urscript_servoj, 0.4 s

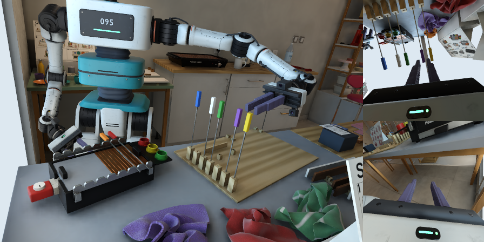R joints -27 12 -11 96 -94 46 -73, 298 -33 676, 42 82 -39, 71 -56 -43, 50. L joints 86 80 -111 48 4 88 68, 481 510 1028, 52 -82 -23, 85 53 5, 22. Torso joints 368. Base. Camera 1137 244 1241, -92 8 -38, 4 99 11
servoj([-0.4768, 0.2160, -0.1939, 1.6778, -1.6446, 0.7951, -1.2689]) # right
rq_move(155) # right
servoj([1.4950, 1.3943, -1.9366, 0.8372, 0.0665, 1.5290, 1.1856]) # left
rq_move(212) # left
set_torso([0.368])
set_base([0.000, 0.000, 0.0000])

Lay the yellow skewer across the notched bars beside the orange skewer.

servoj([-0.4768, 0.2160, -0.1938, 1.6776, -1.6437, 0.7956, -1.2699]) # right
servoj([1.3819, 1.2711, -1.9306, 0.6701, 0.2206, 1.5579, 1.1984]) # left
